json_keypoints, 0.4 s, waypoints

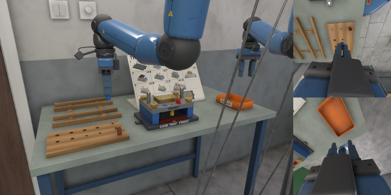R 355 -362 184, 0 0 -100, -46 -89 0, 37. L 431 307 180, 0 1 -100, -94 34 0, 9. Base. Camera -254 520 384, 83 -46 -31, -48 -88 -1
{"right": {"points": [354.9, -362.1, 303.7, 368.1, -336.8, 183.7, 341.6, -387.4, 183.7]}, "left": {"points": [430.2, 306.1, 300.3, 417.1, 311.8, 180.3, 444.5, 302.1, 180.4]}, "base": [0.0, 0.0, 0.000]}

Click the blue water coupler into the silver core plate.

{"right": {"points": [354.6, -362.1, 303.8, 367.9, -336.8, 183.8, 341.4, -387.3, 183.8]}, "left": {"points": [412.9, 155.0, 299.5, 403.6, 158.5, 179.5, 422.3, 150.8, 179.5]}, "base": [-0.1, -0.1, 0.000]}
